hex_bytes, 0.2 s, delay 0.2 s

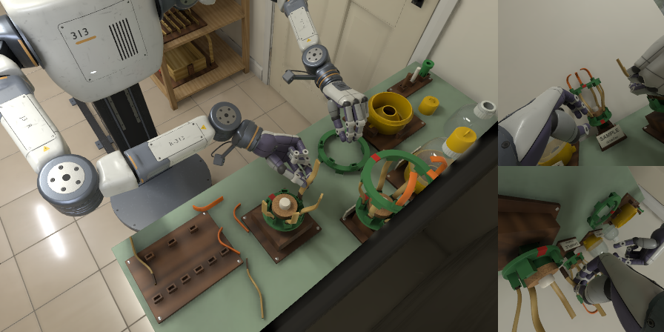R 122 654 372, 57 7 -82, 70 47 53, 0, tips 15 41 123, 24 53 126, 6 53 125, -10 43 56, -22 41 51. L 240 659 502, 19 65 -74, -34 75 57, 16, tips 15 -31 124, 24 -63 126, 6 -62 125, -10 -40 66, -21 -39 60. Base. Camera 812, 0 85 53, 100 0 0

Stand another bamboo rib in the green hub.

82C818805800800800FFF800800800800800800800800800800800800800800800800800800800800800D44800800800800800800800800800800800800800800800800800800
